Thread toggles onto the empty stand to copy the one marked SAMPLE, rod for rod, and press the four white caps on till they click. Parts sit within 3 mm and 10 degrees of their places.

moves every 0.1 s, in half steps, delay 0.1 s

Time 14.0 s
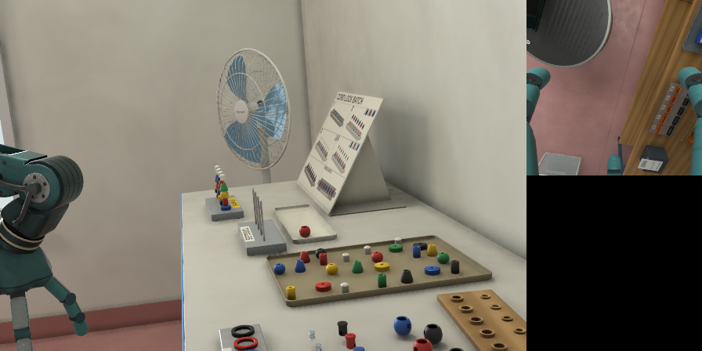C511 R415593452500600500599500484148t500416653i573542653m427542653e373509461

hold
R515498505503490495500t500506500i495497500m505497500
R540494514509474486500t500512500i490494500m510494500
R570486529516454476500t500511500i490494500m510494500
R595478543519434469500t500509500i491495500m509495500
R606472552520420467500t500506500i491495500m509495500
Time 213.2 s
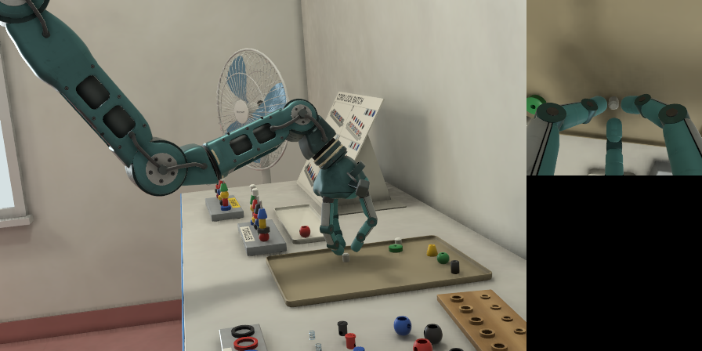C511 R533589528500600500402500521020t500481652i516509653m484509652e456542507

R500514500
hold
hold
hold
Rt500504500i495497500m504498500
hold
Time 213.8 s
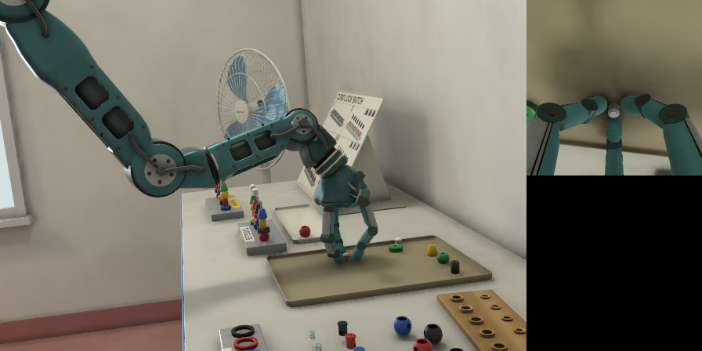C511 R533593528500600500402500521020t500481652i516509653m484509652e455542507

Rt500504500m504498500
Rt500504500i495497499m504498500
Rt500504500i495497499m504498500
Rt500504498i494497497m505497497
Rt500512493i484491489m516491489
Rt500520488i474485480m525485481
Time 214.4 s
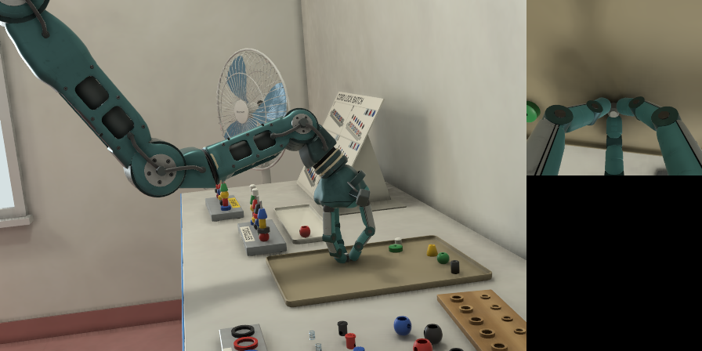C511 R533593528500600500402500521009t500486653i510506653m488507653e455542507

R500494500t500521487i473484478m527484479
R500482500i474485479
R496462504500498500500i475485480
R488442512500496500500
R472434529499492502500
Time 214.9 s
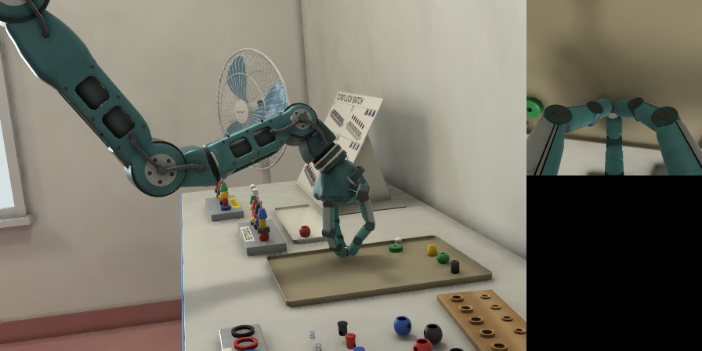C511 R533589528500600500402500521006t500488651i508505651m489506652e455542507

R455436549499486502500
R441442565500480500500
R435446568500478500500
R435450568499478502500
R436452571499478502500
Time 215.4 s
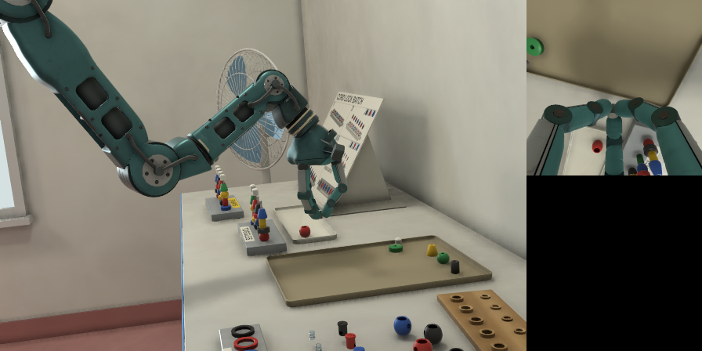C511 R522573540501600500400501508006t500488651i508505651m489506652e451543512

R432458574501476503500
R429470576501474503500
R430484574501474503500
R434494570500476500500
R446500560500480500500
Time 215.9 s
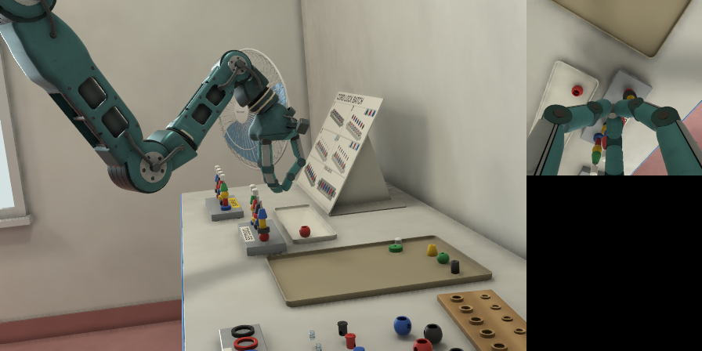C511 R504564559500600500401500486006t500488651i508505651m489506652e446543519

R458502544502484501500t500521487i475486481m526484479
R475502528501490503500
R489500513
R498500504
Rm526483479
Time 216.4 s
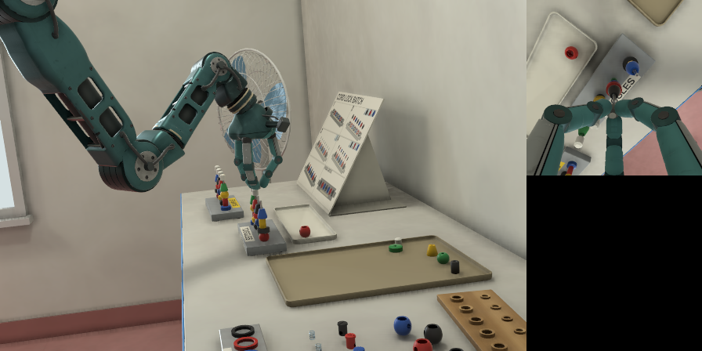C511 R494564569500600500403500474006t500488651i508505651m489506651e442543523

Rm526483479
R499502497502500501500m526483479
R500504496504500502500m526483479
R500508496504500502500i476486482m526483479
R499512497m526483479
R498516499m526483479
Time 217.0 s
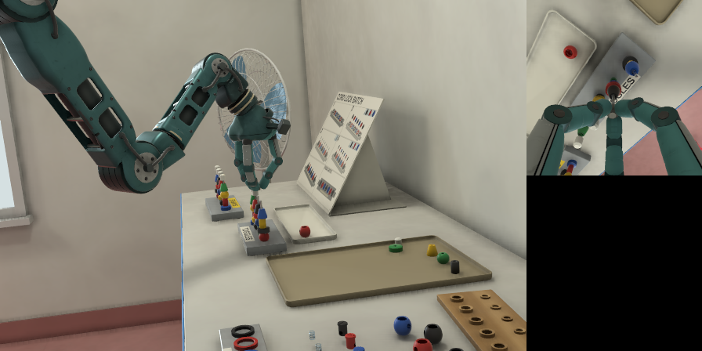C511 R494565569499600501403499474006t500488651i508505651m489506651e442544522

R500518500m526483479
R500518500m526483479
R500516500m526483479
R500516500m526483479
R500516500m526483479
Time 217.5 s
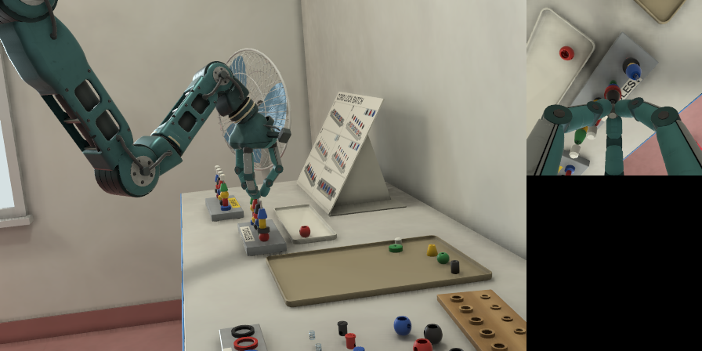C511 R494569569499600502403499474006t500488651i508505651m489506651e441545520

R500514500m526483479
R500516500t499521487m526483479
R500516500t499521487m526483479
Rm526483479
R498516499499500502500m526483480
Rm526483480
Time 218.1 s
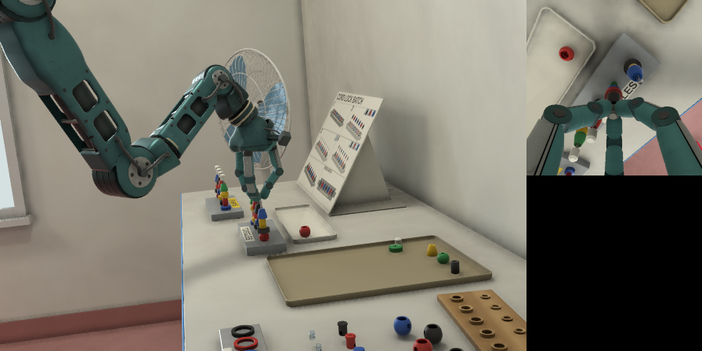C511 R494570569500600502403500474006t500488651i508505651m489506651e440545520

Rt499520487m526483479
R500510500t499521487i476487482m526483479
R500504500i476487482m525483479
R500498500t499521488m525483480
R500496500i476487482m525483479
R500494500t499521487i476487482m526482479
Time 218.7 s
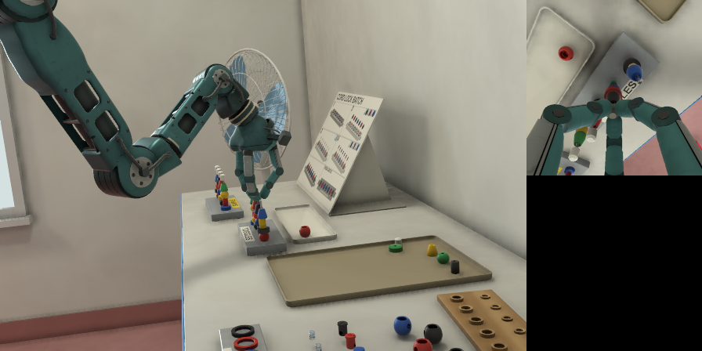C511 R494570569499600502403499475006t500488651i508505651m489506651e440545520

Rt499521487i476487482m526482479
Rt499521487m526482479
Rt499521487m525482479
Rt499521487m526482479
Rt500511494i487493492m514490491
Rt500499500i499500500m501500500
Ri501500500m499500500
Rt500499500i501501500m499501500
Rt500499500i501501499m499501499
Rt500498500i501501499m498501499
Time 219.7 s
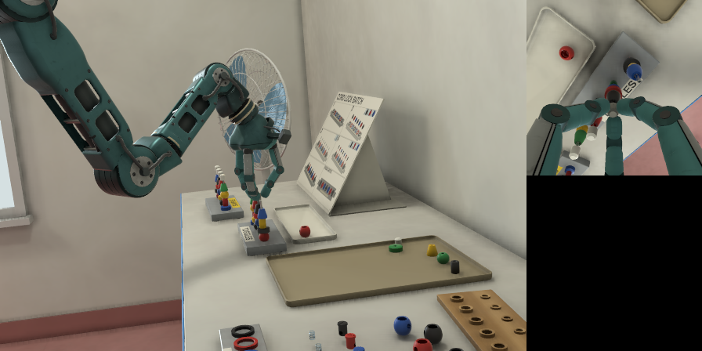C511 R494569569499600502403499474011t500485652i511506652m487507652e440545520

hold
hold
Ri504502500
Rt500499501i504502501m499501501
Rt500498501
R499496497i502501501
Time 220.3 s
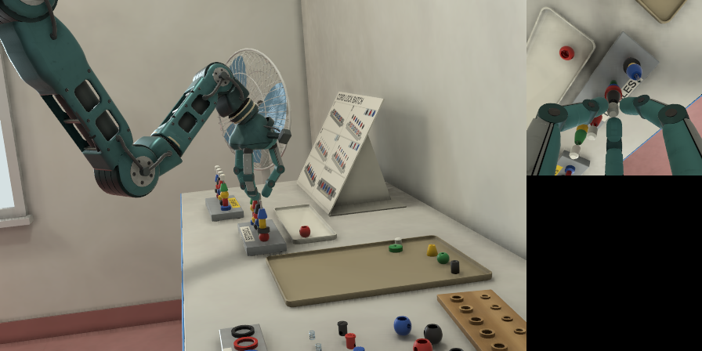C511 R494569569499600502403499474017t500483652i515508652m485509652e441545520

R499486497m499501500
R500472500
R513470497500502500500
R531480491500504500500
R555494480500506500500
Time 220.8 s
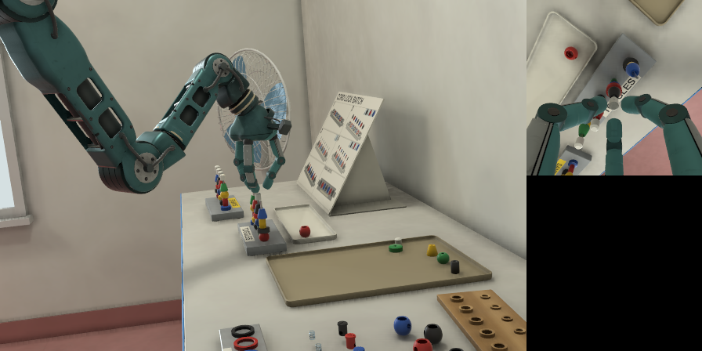C511 R496564568499600502403499475020t500482653i516509652m484509652e442543522

R576500473499508497500
R590510467
R598520464500504496500
R598528464500504496500
R594532464500502496500
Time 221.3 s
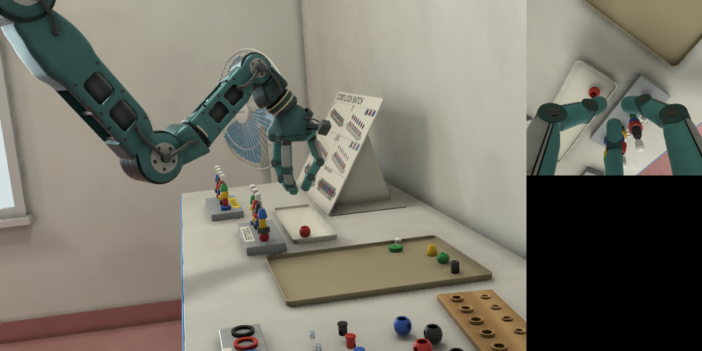C511 R517567561500600501402501480020t500482653i516509652m484509652e452540520

R593536466501500494500
R593538466501500494500
R595538467499500493500
R595538467
R592538468500498496500
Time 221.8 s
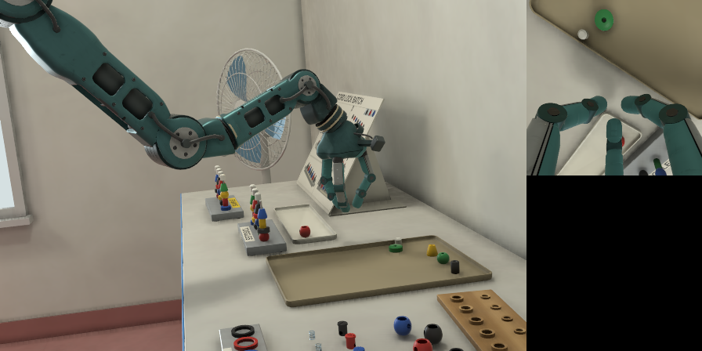C511 R541576552504600500402504481020t500482653i516509652m484509652e463534517

R589536468501496494500
R576534473
R556530481500498496500
R534522490500498496500
hold
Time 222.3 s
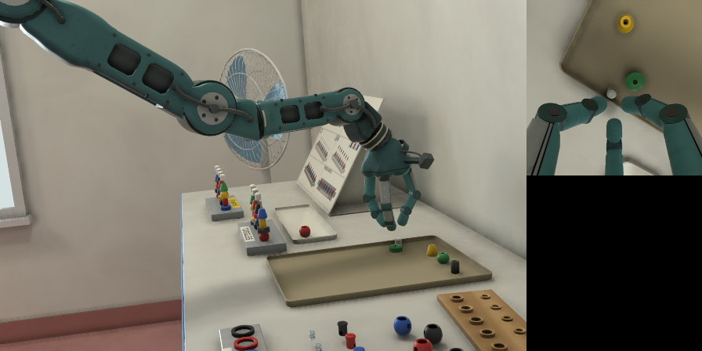C511 R560585545506600500402506479020t500482653i516509652m484509652e478520516

R503504499
hold
hold
R486504497
R473508496
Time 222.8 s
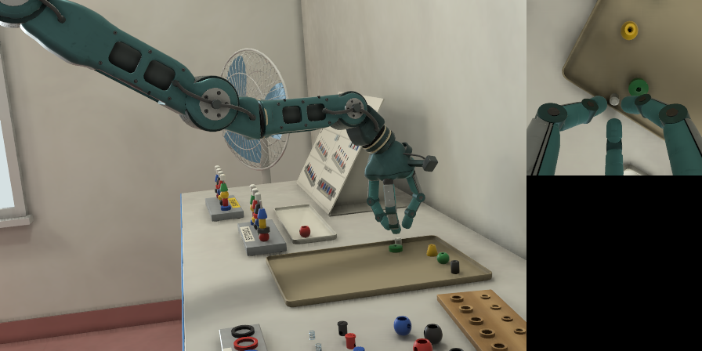C511 R561585545507600501403507478020t500482653i516509652m484509652e479519516

R473516496
R487516498
R497518501
R500516500
R498508499
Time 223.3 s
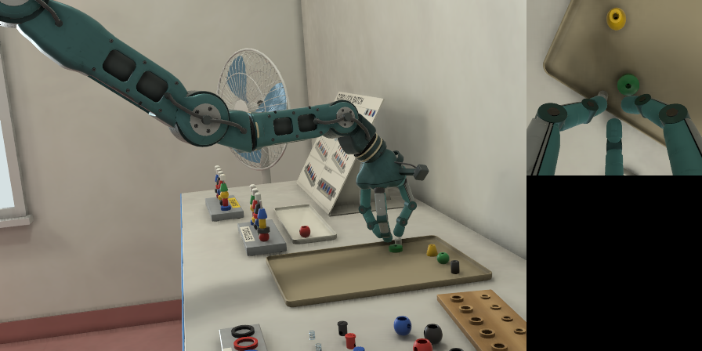C511 R556589544507600501403507478020t500482653i516509652m484509652e474524515

R491504496t500499500
R482504491
R478504487
R472504484
R468504484
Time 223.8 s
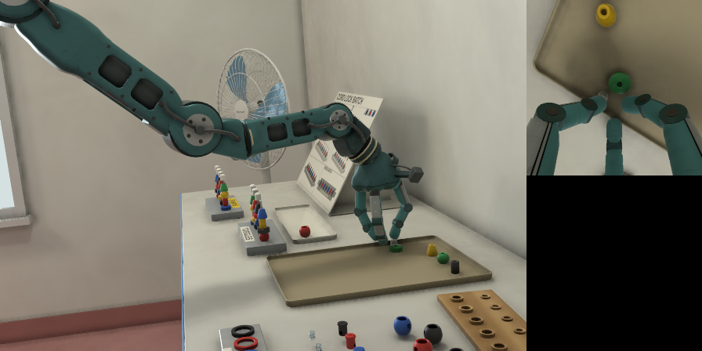C511 R553590542508600501403508478021t500481652i516509652m484509652e471528513

R464504482
R466504483
R468504484
R473504487
R479504489
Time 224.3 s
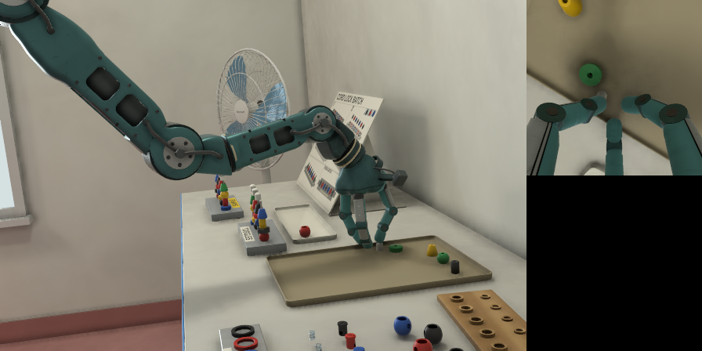C511 R545590539508600501403508478021t500481652i516509652m484509652e463536510

R486502493
R493498496
R499492497t500501500
R504482500498500504500
R508474502499502506500
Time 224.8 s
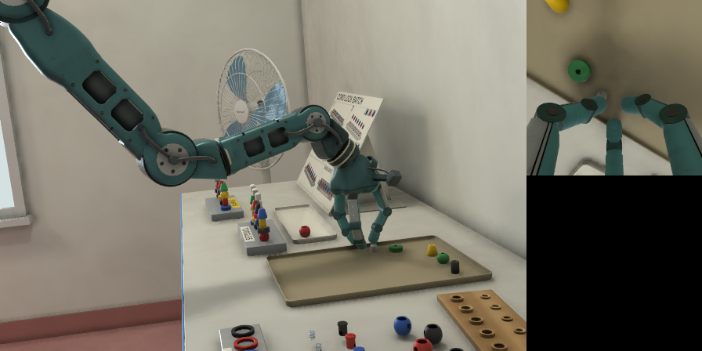C511 R543589537507600501403507478020t500481652i516509652m484509652e460539508

R520476505500506509500
R529484505499508511500
R522490504498506508500
hold
hold
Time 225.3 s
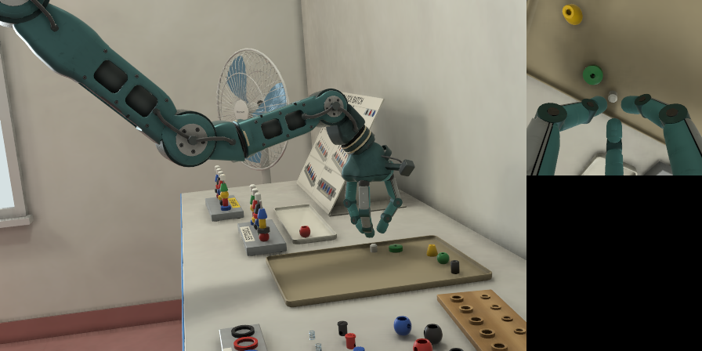C511 R547585538500600499402500482020t500482652i516509652m484509652e468532511

hold
hold
hold
R504506500
R506512501
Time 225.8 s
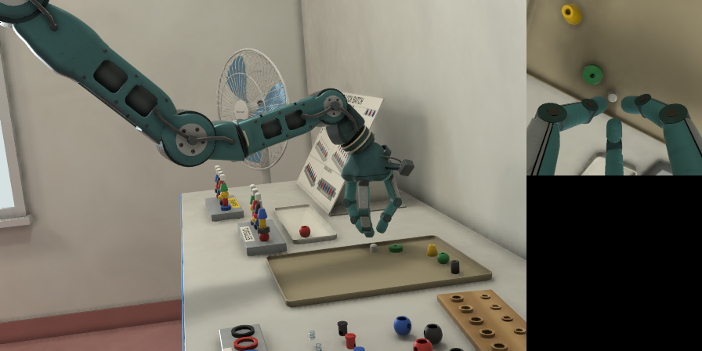C511 R547584538500600499402500482020t500482652i516509652m484509652e468532511

R504520502
R502526501
R500528500
R500524500
R500516500
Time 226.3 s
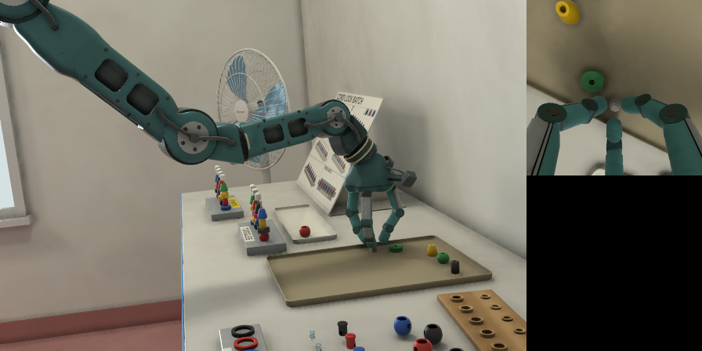C511 R548590538500600499402500482020t500482652i516509652m484509652e469531511

R500512500
hold
hold
hold
Rt500505500i496498500m504498500
hold
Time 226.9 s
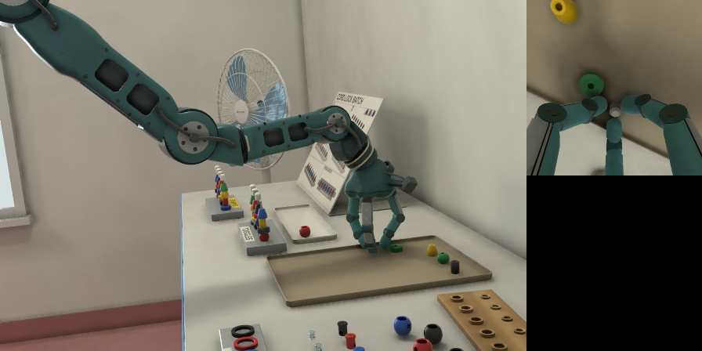C511 R548592538500600499402500482020t500482652i516509652m484509652e469531512

Rt500505500i495497500
Rt500505500i495497500m504498500
Rt500505500i495497500m504498500
Rt500503498i495497497m504497498
Rt500512493i484491489m515491490
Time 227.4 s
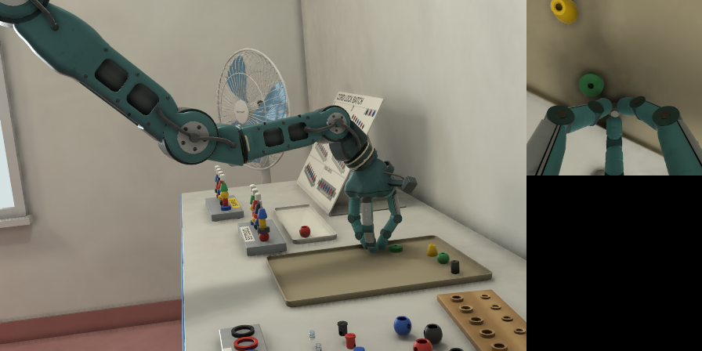C511 R548592538500600500402500482010t500488653i511506654m487507653e469531511

Rt500520487i475485480m525486481
R500494500t500522486i472484478m527484479
R500482500i473485479
R495464502
R484446505t500515490i478488483m520489485
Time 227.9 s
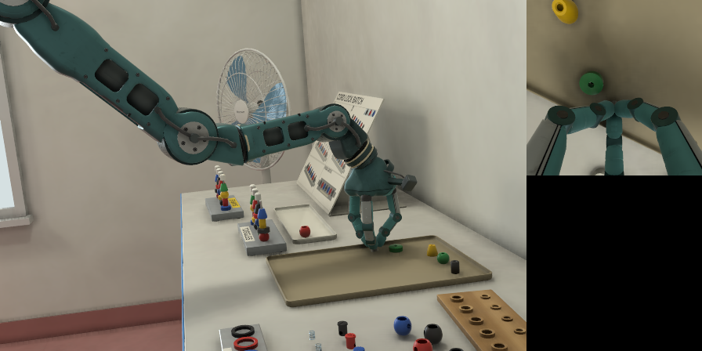C511 R548590538500600499402500482000t500494649i506503650m494504649e469531511

R463438515500496500500t500514491i480488484m518489486
R438440525500492500500t500496503i503502503m496502504
R418448531499490502500t500498503i500500503m498501504
R411452532499490502500t500500503m499500503
R410456533501488503500t500503501i497498501m503498501
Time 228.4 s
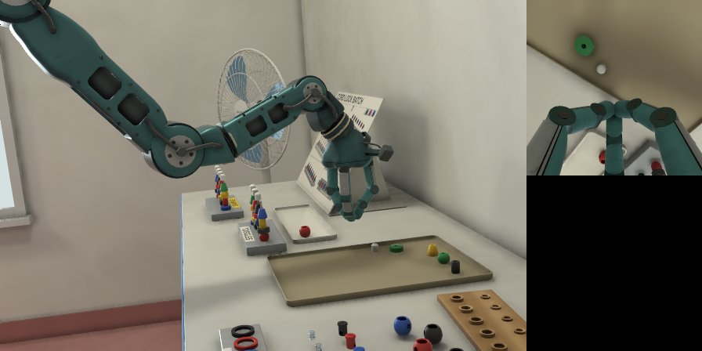C511 R537577543501600500402501478002t500491652i508504652m492505652e461537512

R410458533501488503500t500505500i496498500m505497500
R426466528499488502500t500507497i491495495m508495496
R461480516t500506497i492496496m506496496
R488494505i493496496
Ri493496496m506496496
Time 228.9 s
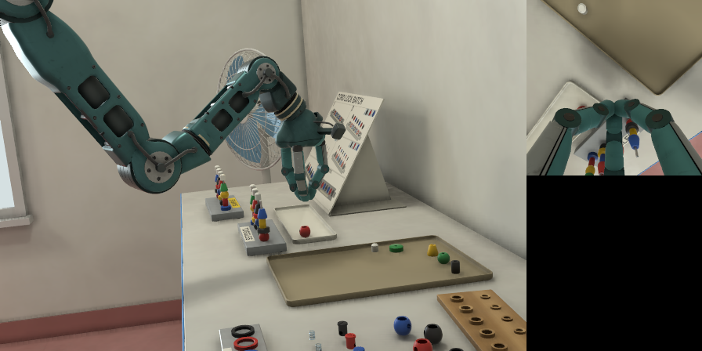C511 R518567550501600500405501469000t500493653i506504654m493504653e452542514

Rm506496497
hold
R501500498500502500500
R506504496500508500500t500500499i499499498m501499498
R516508495501518498500t500492499i506504499m494503499
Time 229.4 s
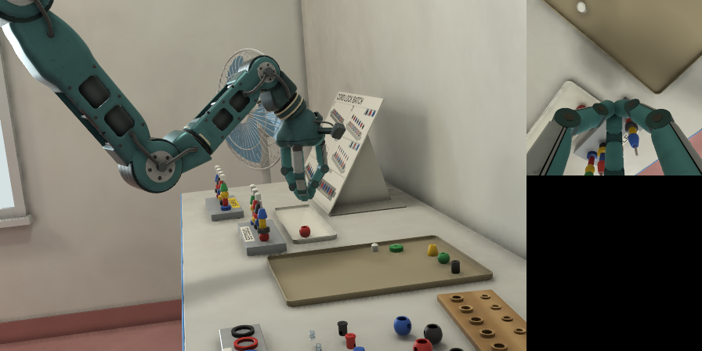C511 R518567550500600500405500470000t500493653i506504654m493504653e452542514

R524512492501528498500t500488499i510506499m491505499
R529516490501534498500
R532516489500536500500t500495500i506503500
R533518487500536500500
R533516487501538498500
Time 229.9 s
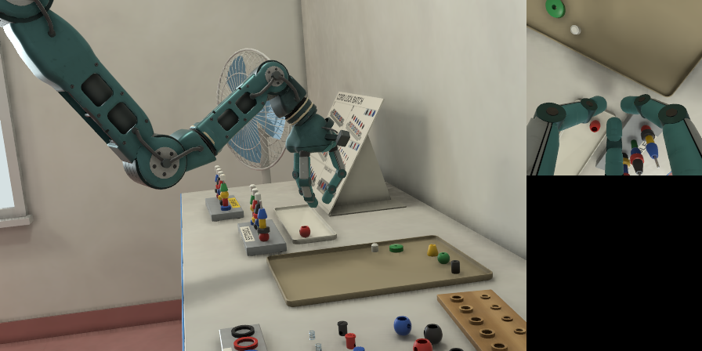C511 R524571547501600500400501493020t500481652i516509652m485509652e455540515

R533518487501538498500
R533516487501538498500
R533516487501538498500
R533518487501538498500
R533518487501538498500
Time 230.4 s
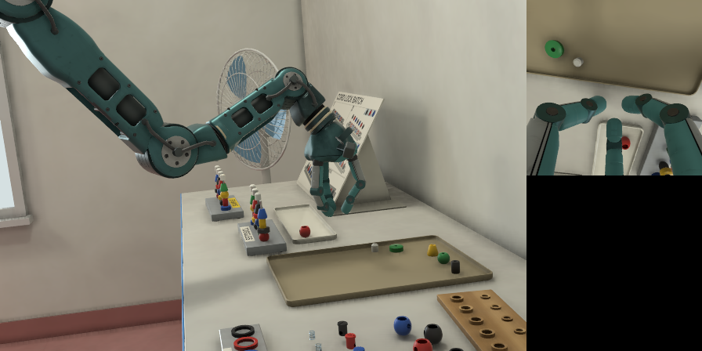C511 R533575544501600501404501527021t500481652i516509652m484509652e460536517

R535518488501536498500
R535518488501538498500
R533518487501538498500
R533518487501538498500
R530518488501534498500
